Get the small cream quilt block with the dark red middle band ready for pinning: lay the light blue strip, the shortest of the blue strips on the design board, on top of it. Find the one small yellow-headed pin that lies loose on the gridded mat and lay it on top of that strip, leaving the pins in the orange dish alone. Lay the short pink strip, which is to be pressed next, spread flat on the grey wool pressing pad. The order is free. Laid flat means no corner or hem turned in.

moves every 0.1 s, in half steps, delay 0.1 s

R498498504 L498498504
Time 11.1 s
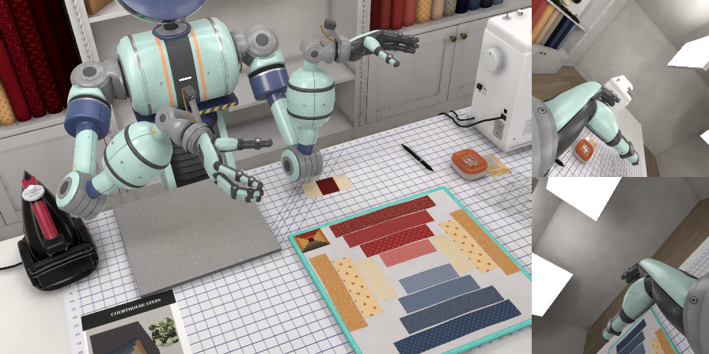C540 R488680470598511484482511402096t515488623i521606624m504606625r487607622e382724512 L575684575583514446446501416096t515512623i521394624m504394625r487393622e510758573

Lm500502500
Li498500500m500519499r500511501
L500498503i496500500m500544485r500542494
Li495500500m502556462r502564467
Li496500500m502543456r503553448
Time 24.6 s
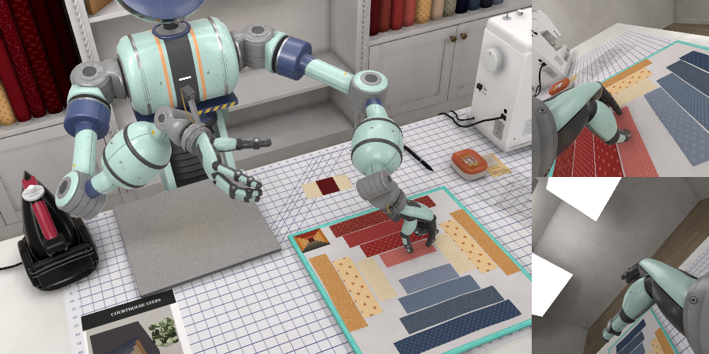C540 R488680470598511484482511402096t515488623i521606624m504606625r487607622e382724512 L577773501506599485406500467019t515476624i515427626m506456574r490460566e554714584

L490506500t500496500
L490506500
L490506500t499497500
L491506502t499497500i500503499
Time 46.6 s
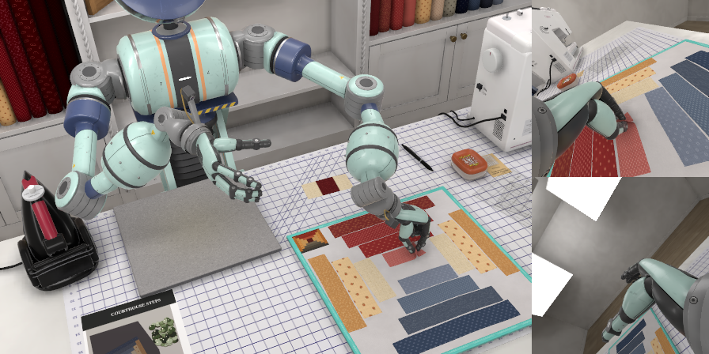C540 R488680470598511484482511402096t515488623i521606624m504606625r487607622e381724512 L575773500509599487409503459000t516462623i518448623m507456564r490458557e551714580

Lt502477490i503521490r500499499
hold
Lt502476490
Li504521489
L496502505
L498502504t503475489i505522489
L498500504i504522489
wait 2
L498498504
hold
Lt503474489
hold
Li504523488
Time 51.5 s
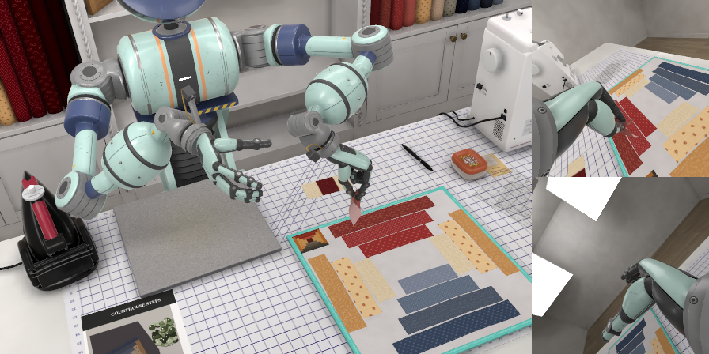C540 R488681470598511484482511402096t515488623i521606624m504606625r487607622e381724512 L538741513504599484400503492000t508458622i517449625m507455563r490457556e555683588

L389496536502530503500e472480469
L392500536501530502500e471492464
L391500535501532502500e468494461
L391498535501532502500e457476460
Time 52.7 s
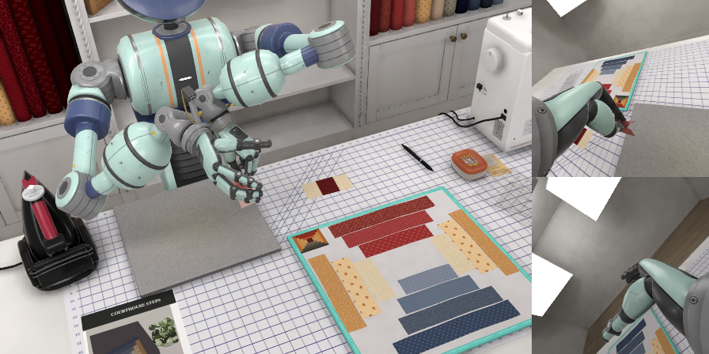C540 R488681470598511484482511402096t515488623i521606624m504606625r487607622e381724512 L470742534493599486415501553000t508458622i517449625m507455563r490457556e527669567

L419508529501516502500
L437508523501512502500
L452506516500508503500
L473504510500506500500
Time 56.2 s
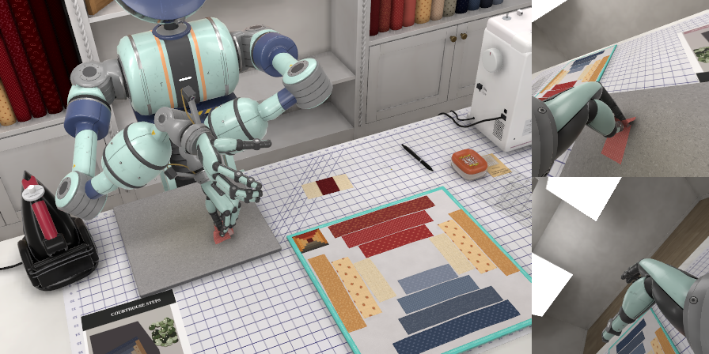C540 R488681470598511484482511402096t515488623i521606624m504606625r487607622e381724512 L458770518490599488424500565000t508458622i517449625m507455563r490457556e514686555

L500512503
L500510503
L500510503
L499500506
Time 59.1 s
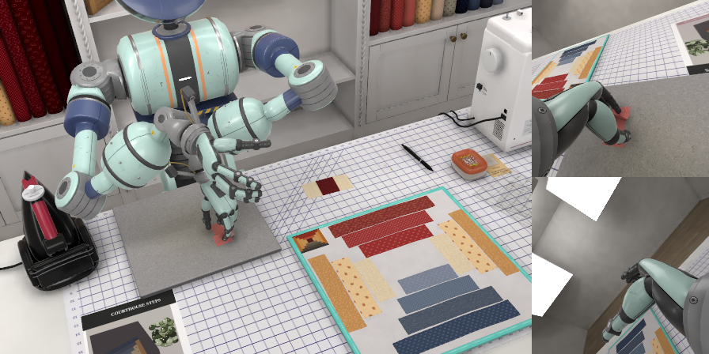C540 R488681470598511484482511402096t515488623i521606624m504606625r487607622e381724512 L455771520481598496426488566023t515478624i515424625m507456574r490460566e517688555

L505502484i500497501
L508502474i500497501
L510502470i500498501
L512502469
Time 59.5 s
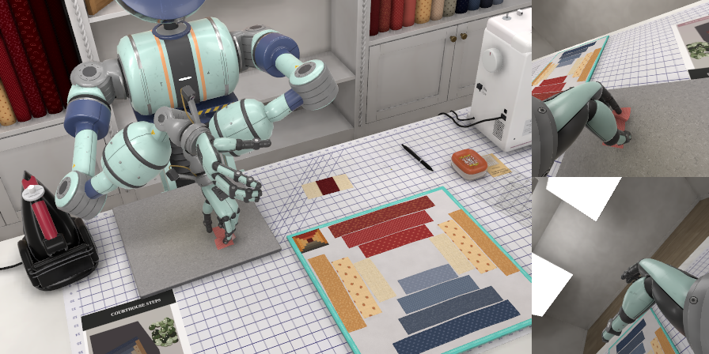C540 R488680470598511484482511402096t515488623i521606624m504606625r487607622e381724512 L456771517481598496426488566024t515480624i515425625m507456574r490460566e517688556

L512502469
L510502467
L508502471
L506502478
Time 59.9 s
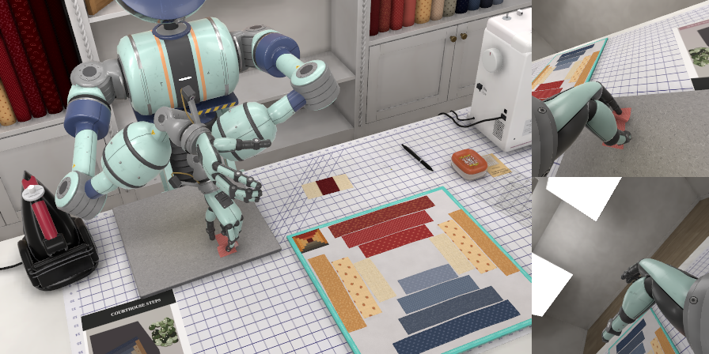C540 R488680470598511484482511402096t515488623i521606624m504606625r487607622e381724512 L458771510481598496426488566024t515480624i515426626m507456574r490460566e518688556

L505500486
L502494493
L502484499
L502472503i500500499
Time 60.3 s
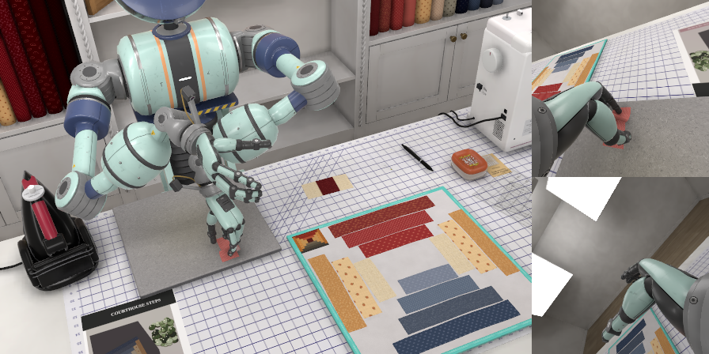C540 R488681470598511484482511402096t515488623i521606624m504606625r487607622e381724512 L459770507481598496426488566025t515480624i515423626m507456574r490460566e518688556

L506458505i500503499
L509444506
L508446507i500502500
L504468505
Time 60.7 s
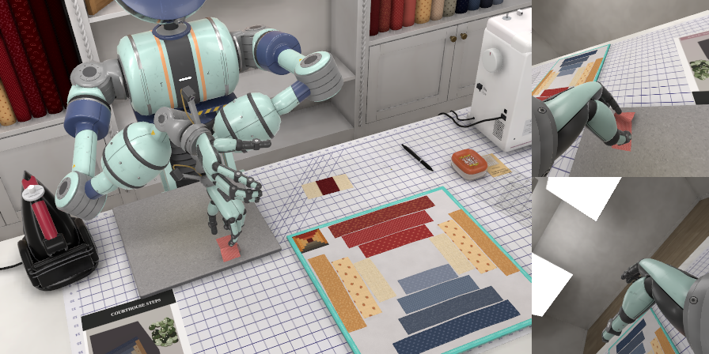C540 R488681470598511484482511402096t515488623i521606624m504606625r487607622e381724512 L460763507481598496426488566024t515480624i515425625m507456574r490460566e520683558

hold
hold
hold
hold
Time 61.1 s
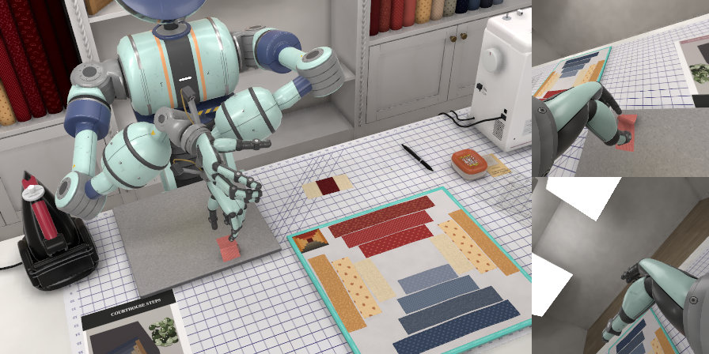C540 R488681470598511484482511402096t515488623i521606624m504606625r487607622e381724512 L461759507480598496426488566024t515480624i515426625m507456574r490460566e521681559

L500500503499508498500
L501504502496516498500t500495499i500505499m500501499
L503508500495524496500t500499500i500501500m500501500
L504510502495528496500t500497500i500503500
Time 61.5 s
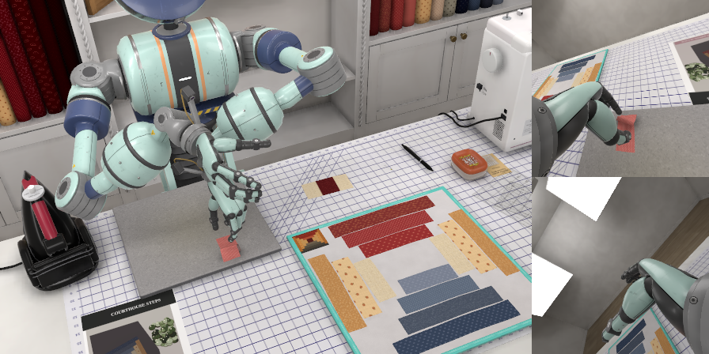C540 R488681470598511484482511402096t515488623i521606624m504606625r487607622e381724512 L461760507481598496431490571021t515478624i515428625m507456574r490460566e522681559

L503512500493530498500t500492499i501507499m500500498r500500498
L503514500492530496500t500501500i500500501m499500500r500500501
L504516502494530495500i500498500r500500501
L503516500494530495500r500500501
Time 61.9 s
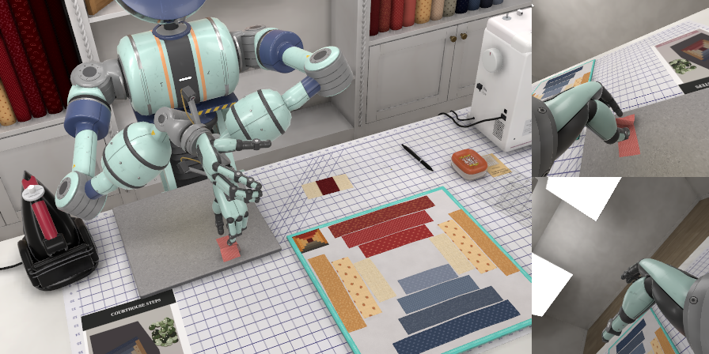C540 R488681470598511484482511402096t515488623i521606624m504606625r487607622e381724512 L462763507483599495448495585016t515474624i515431625m506457573r490460565e526683561

L503520500493526498500
L503522500496522498500
L501520502496518498500e508516501
L500518503496512498500
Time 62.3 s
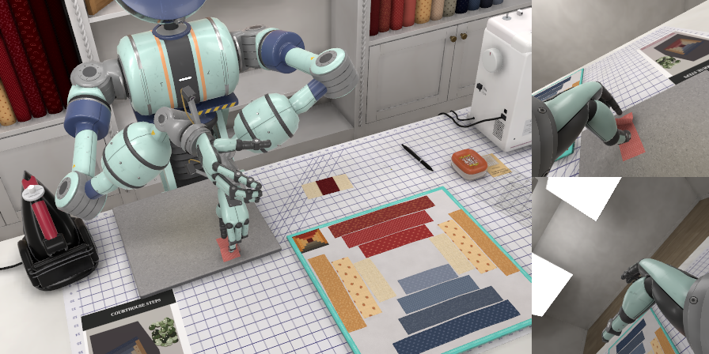C540 R488681470598511484482511402096t515488623i521606624m504606625r487607622e381724512 L463767506485599495464499593021t515478624i515428625m506457574r490460566e530685563

L498510504
L498504504500502500500
L500500503
hold
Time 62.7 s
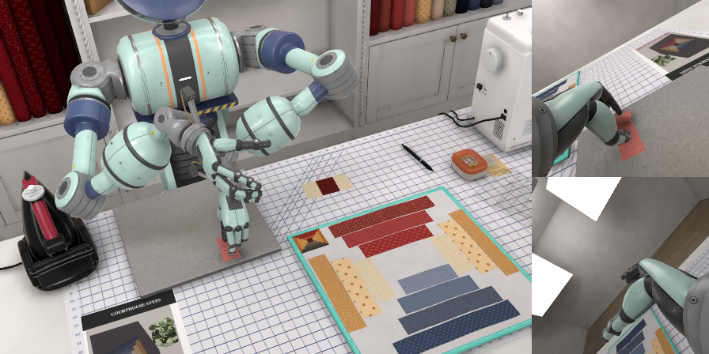C540 R488681470598511484482511402096t515488623i521606624m504606625r487607622e381724512 L463769506485599494468501595021t515478624i515428625m506457574r490460566e530686563

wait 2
L496502505
L496506508
L496510508
L498512504
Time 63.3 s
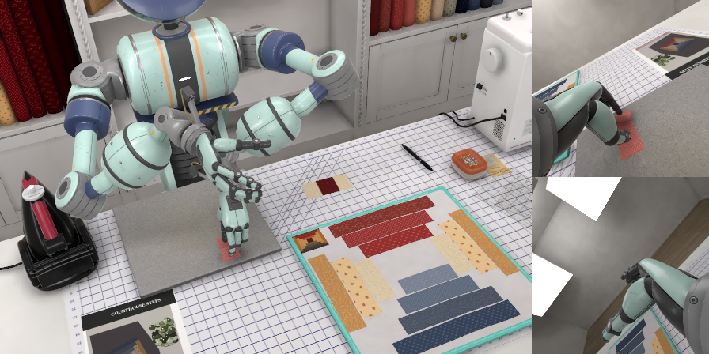C540 R488681470598511484482511402096t515488623i521606624m504606625r487607622e381724512 L463770507485599494468501595021t515478624i515428625m506457574r490460566e530686563

L498510504
L498508504
hold
hold
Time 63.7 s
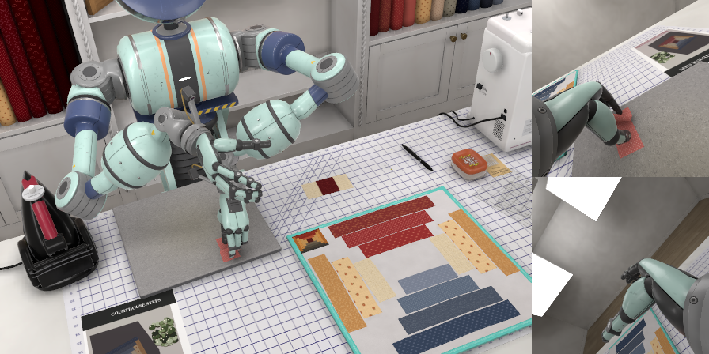C540 R488681470598511484482511402096t515488623i521606624m504606625r487607622e381724512 L463772507485599494468501595021t515478624i515428625m506457574r490460566e530688562

Lt500497500i500502500
Lt500492499i500507499m500499498r500500498
Lt501490499i501509499m501500498r500500497
Lt500494499i500505499r500500498
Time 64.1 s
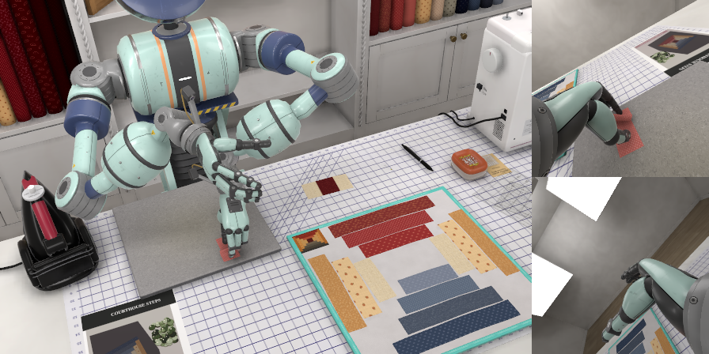C540 R488681470598511484482511402096t515488623i521606624m504606625r487607622e381724512 L463772507485599494468501595019t515477624i515430625m506457574r490460566e530688562

L498504504500500500500t500501500i500497500m500500501r500500501
L498504507t499510501i499489501m500500502r500500502
L496502508t499506501i499494501r500500502
L496502511t499511501i499493501
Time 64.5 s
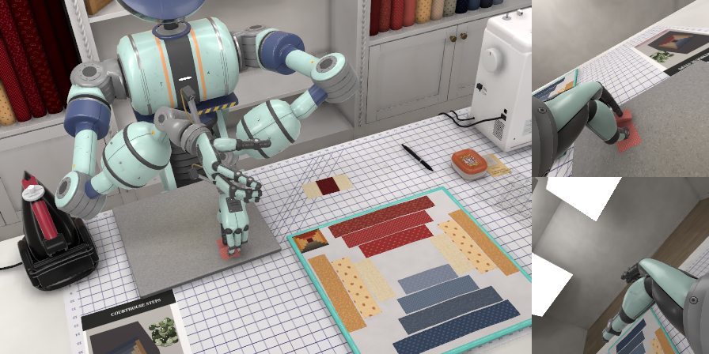C540 R488681470598511484482511402096t515488623i521606624m504606625r487607622e381724512 L463772507485599494468500595014t516473623i516431624m506457573r490460565e530688562

L497504512
L497504512t500513501i500493501
L497504512t500509501i500497501
L496504511t500511500i500494500
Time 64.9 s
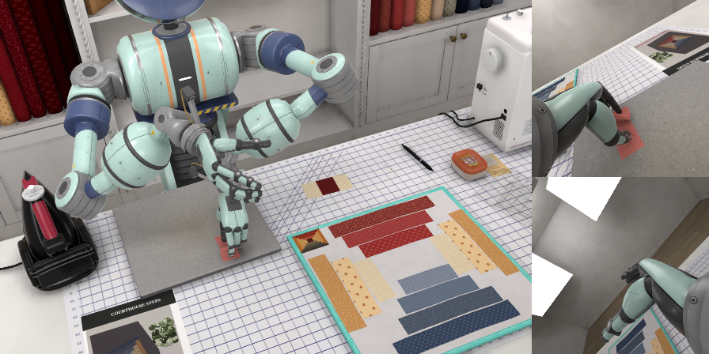C540 R488681470598511484482511402096t515488623i521606624m504606625r487607622e381724512 L462772509485599494468501595025t515480624i515424625m507457574r490460566e530688562

L497504510i500497500
L496504511t499510500i500494500
L496504511i500495500
L496504511t500509500i500492499
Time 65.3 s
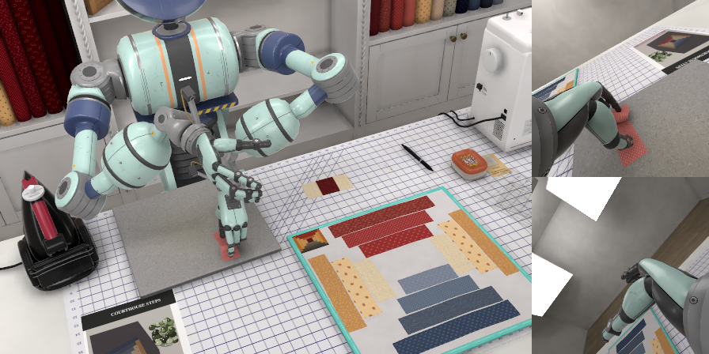C540 R488681470598511484482511402096t515488623i521606624m504606625r487607622e381724512 L462772510485599494468501595036t515489624i515420626m507457574r490460566e530688562

L497504512t500507500
L497504512t500510499i500493499
L496504511t499509499i500499500
L496504511t499512499i500497501
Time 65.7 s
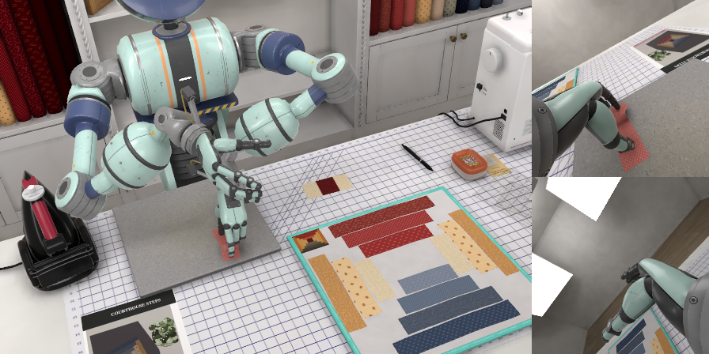C540 R488681470598511484482511402096t515488623i521606624m504606625r487607622e381724512 L461772511485599495468500595045t516494624i515412625m507457574r490460566e530688562

L494502512500500500500t499508499i500500501
L497502512t499508499i500497501
L496502511t500502500i500494500
Lt500502501i500491499
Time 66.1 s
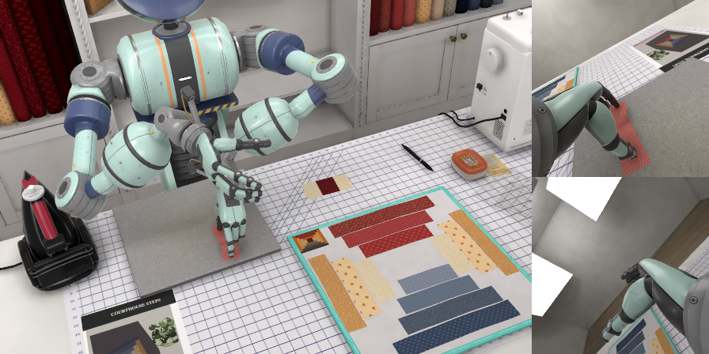C540 R488681470598511484482511402096t515488623i521606624m504606625r487607622e381724512 L461772513485599494468501595059t515505623i515407625m507457574r490460566e530688562

Li500490498
hold
Li501495499
Li500501501
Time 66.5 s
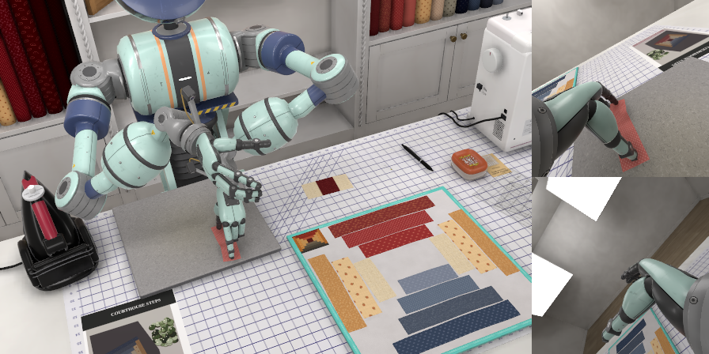C540 R488681470598511484482511402096t515488623i521606624m504606625r487607622e381724512 L461772513485599494468501595065t515507624i515398624m507457574r490460566e530688562

Li500503501
Li500504501
L498502504i500504501
L498506504
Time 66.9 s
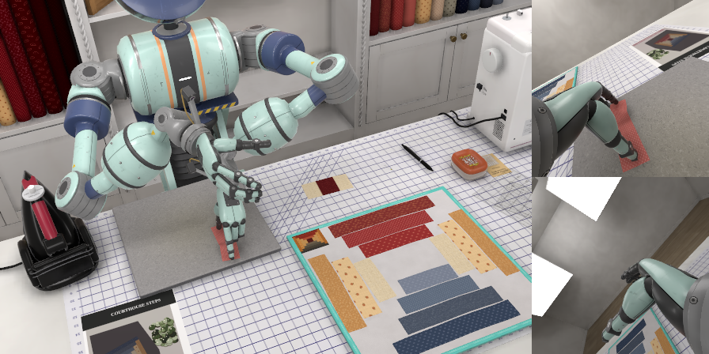C540 R488681470598511484482511402096t515488623i521606624m504606625r487607622e381724512 L461772513485599495468500595066t515508624i515397624m507457574r490460566e530688562

L498506507t501502500i500500501
L497508512t501499501i500502501
L496506511t501503499i500498499
L496506511t501505498i500498499
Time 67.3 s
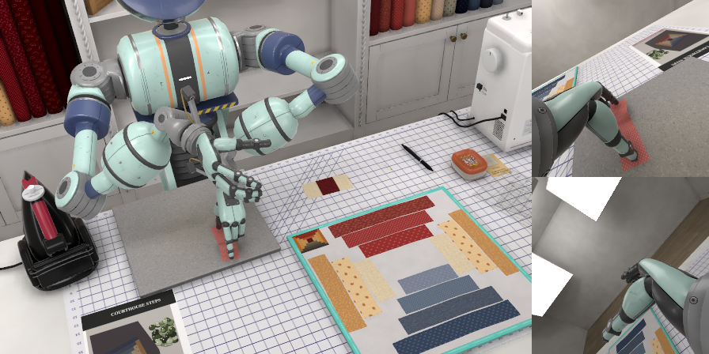C540 R488680470598511484482511402096t515488623i521606624m504606625r487607622e381724512 L460772514485599495468500595065t515507624i515398625m507457574r490460566e530688562

L497502510t500506498i499497499
L499496508t499499500i499501500
L501480504t499494502i499504501
L506464501t500488503i500510503m500500498r500500498
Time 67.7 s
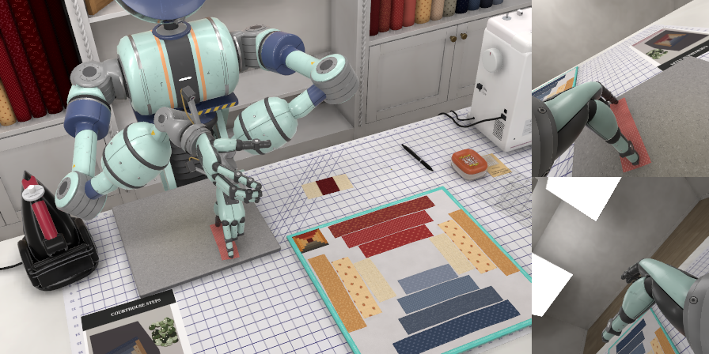C540 R488681470598511484482511402096t515488623i521606624m504606625r487607622e381724512 L460772515485599495468500595070t515512623i515396624m507457574r490460566e530688562

L518444497t500498501i500503501m500500501r500500501
L528434494t500499500i500504500m500500501r500500501e522456529
L522448496t500498499i500505499e517468522
Lt500492499i500507499
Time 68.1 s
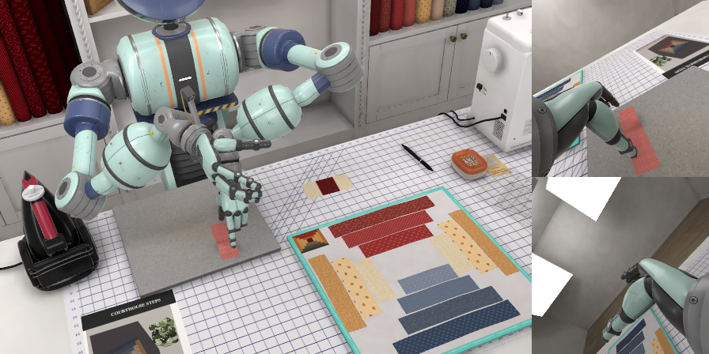C540 R488681470598511484482511402096t515488623i521606624m504606625r487607622e381724512 L464762514485599495468500595060t515505625i515403626m507457574r490460566e533681566

Lt500492499i500502499
Lt500498500i500502500
Lt500499500i500502500
Lt500499500i500502500
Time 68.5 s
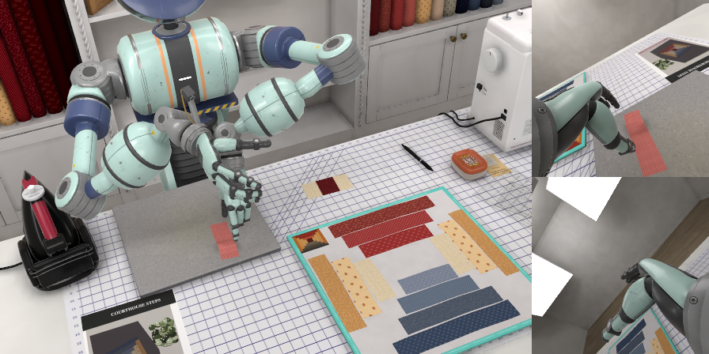C540 R488681470598511484482511402096t515488623i521606624m504606625r487607622e381724512 L465760513485599495468500595049t515497624i515409625m507457575r490460566e534679568

L505494504497498500500t500496500i500503500
L517484500490492500500t500494500i500505500
L532476496482486499500t500491500i500508500
L545478494476482498500t500489500i500510500
